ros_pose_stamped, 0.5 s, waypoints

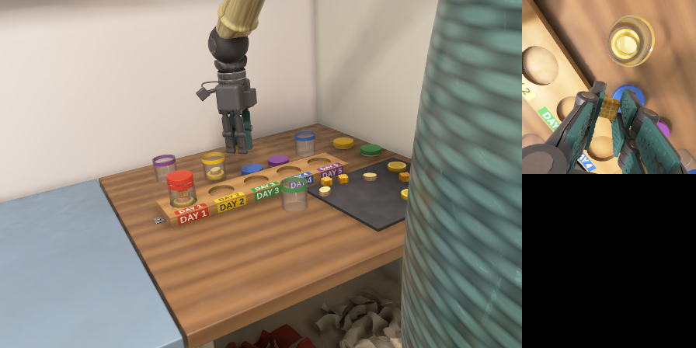R 856 -222 95, 0 0 -100, 55 -84 0, 20. Base. Camera 16 326 447, 74 -54 -40, -61 -79 -8
pose: {position: {x: 0.8564, y: -0.2224, z: 0.0950}, orientation: {x: 0.958, y: 0.287, z: 0.000, w: 0.002}}
gripper: {position: 0.0197}
base: {forward: 0.0000, left: 0.0000, turn_left: 0.000}

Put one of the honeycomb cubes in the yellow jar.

pose: {position: {x: 0.9196, y: -0.1849, z: 0.0815}, orientation: {x: 0.958, y: 0.287, z: 0.004, w: 0.002}}
gripper: {position: 0.0193}
base: {forward: 0.0001, left: 0.0000, turn_left: 0.000}
